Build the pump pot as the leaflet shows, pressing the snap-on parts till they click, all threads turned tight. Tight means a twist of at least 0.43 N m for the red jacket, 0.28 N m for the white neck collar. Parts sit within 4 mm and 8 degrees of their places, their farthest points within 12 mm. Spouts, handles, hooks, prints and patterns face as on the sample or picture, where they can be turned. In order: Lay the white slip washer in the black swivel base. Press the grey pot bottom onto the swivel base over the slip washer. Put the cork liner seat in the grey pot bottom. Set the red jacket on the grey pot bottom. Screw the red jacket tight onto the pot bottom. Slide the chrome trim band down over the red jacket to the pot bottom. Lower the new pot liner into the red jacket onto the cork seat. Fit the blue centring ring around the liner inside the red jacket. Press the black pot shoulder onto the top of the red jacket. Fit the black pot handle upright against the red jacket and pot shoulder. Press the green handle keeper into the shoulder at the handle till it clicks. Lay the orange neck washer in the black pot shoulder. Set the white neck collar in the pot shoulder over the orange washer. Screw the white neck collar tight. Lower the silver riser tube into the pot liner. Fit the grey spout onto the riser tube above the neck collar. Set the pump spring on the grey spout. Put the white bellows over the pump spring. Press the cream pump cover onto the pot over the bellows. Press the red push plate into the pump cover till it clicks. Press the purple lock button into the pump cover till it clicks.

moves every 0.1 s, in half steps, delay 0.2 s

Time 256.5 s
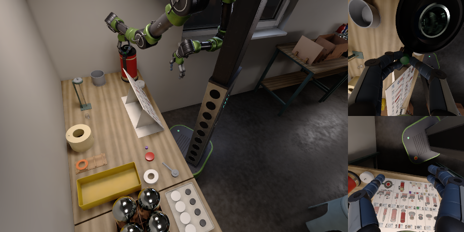C548 R523695528500600500564500423092t500445646i512554647m488554647e601644568 L426687567496600498589504545012t500515645i512486646m488485646e473623499

Lt500501500i500499500m500499500
L501494496t500502500i500498500m500498500
L500480498t500503500i500497500m500497500
L499466496t500504500i500496500m500496500
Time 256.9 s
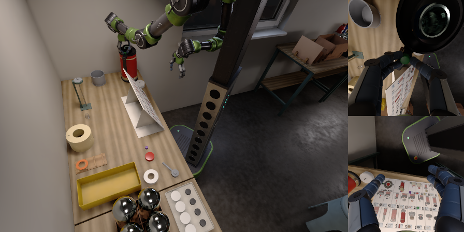C548 R523695528500600500564500423092t500445646i512554647m488554647e601644568 L426687567496600498589504545015t500516646i512485646m488484647e473624499

L489466492t500512500i500489500m500489500
L478474484500500498500t500519500i500481501m500481500
L463486478503500496500t500519500i500481501m500482500
L456494474503500494500i500486500m500487500
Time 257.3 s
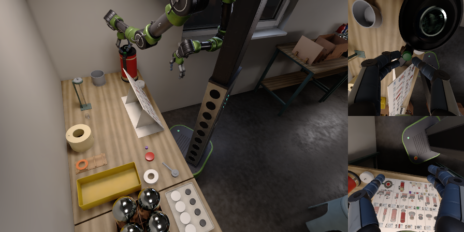C548 R522695528500600500564500423092t500445646i512554647m488554647e601644568 L426683567496600498589504546024t500521646i512481646m488480647e473624499

L458502475503500494500
L469508481
L482508487
hold
